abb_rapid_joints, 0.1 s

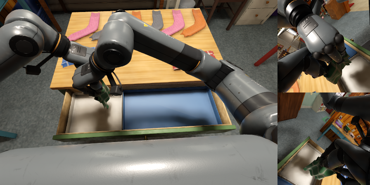R joints 51 24 -48 115 -116 79 172, 326 136 264, 6 0 -100, 0 100 0, 0, tips 16 37 125, 24 51 125, 6 51 126, -14 42 56. L joints 17 71 -14 141 96 -72 -32, 400 139 260, 8 0 -100, 0 100 0, 0, tips 15 -37 124, 23 -45 123, 6 -49 124, -14 -43 56. Torso joints 589. Base. Head -3 63. Camera 114 -4 659, 45 -3 -89, -6 -100 0
T_ROB_R: MoveAbsJ [51.1,23.9,-48.0,114.7,-115.8,79.0,171.7], vmax, fine, tool0;
T_ROB_R: g_MoveTo 0.0;
T_ROB_R: Set_thumb [15.7,36.6,124.7];
T_ROB_R: Set_index [23.8,51.1,125.1];
T_ROB_R: Set_middle [5.6,51.1,125.6];
T_ROB_R: Set_ring [-13.5,42.5,56.2];
T_ROB_L: MoveAbsJ [17.4,70.6,-14.0,141.1,96.0,-71.7,-31.9], vmax, fine, tool0;
T_ROB_L: g_MoveTo 0.0;
T_ROB_L: Set_thumb [15.3,-37.4,123.9];
T_ROB_L: Set_index [23.3,-44.7,122.9];
T_ROB_L: Set_middle [5.6,-49.4,124.2];
T_ROB_L: Set_ring [-13.6,-42.8,56.2];
Set_torso [589.4];
Set_base [0.0,0.0,0.0];
Set_head [-3.4,62.9];

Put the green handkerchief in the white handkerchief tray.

T_ROB_R: MoveAbsJ [47.3,15.7,-47.7,113.3,-123.6,83.3,171.9], vmax, fine, tool0;
T_ROB_R: Set_thumb [19.8,62.2,114.8];
T_ROB_R: Set_index [22.9,38.4,120.5];
T_ROB_R: Set_middle [5.6,40.7,119.6];
T_ROB_R: Set_ring [-13.4,42.5,56.2];
T_ROB_L: MoveAbsJ [8.4,74.1,-6.7,142.6,99.2,-70.5,-36.5], vmax, fine, tool0;
T_ROB_L: Set_thumb [19.2,-59.3,115.2];
T_ROB_L: Set_index [22.6,-39.9,120.4];
T_ROB_L: Set_middle [5.6,-41.0,119.3];
T_ROB_L: Set_ring [-13.4,-42.3,56.7];
